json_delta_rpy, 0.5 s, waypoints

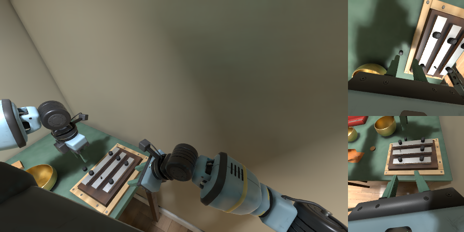R 322 228 961, -6 74 -67, 100 8 0, 44. L 333 474 942, 0 0 -100, -13 -99 0, 34. Base. Camera 125 27 1429, 73 24 -64, 32 -95 0

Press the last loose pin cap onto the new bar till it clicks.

{"right": {"position": {"x": 0.0, "y": 0.6, "z": 0.4}, "rotation": {"roll": -0.4, "pitch": 0.1, "yaw": -0.7}}, "left": {"position": {"x": -10.0, "y": 20.2, "z": -37.3}, "rotation": {"roll": -0.1, "pitch": 0.2, "yaw": -0.9}}, "base": {"forward": 0.1, "left": -0.1, "turn_left": 0.0}}
